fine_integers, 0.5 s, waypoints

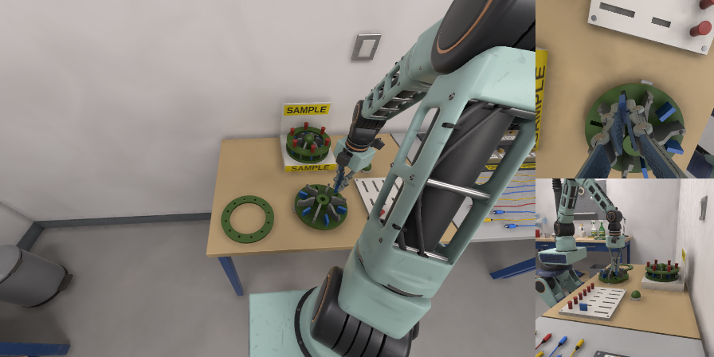R 433 -151 894, 0 0 -100, -87 -49 0, 7. Base. Camera -3 130 1462, 65 -4 -76, -6 -100 0
43343,-15107,89366,27077,-15921,-1,666,0,0,0

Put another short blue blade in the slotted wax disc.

43321,-15062,87425,27078,-15921,-1,0,-6,-6,0
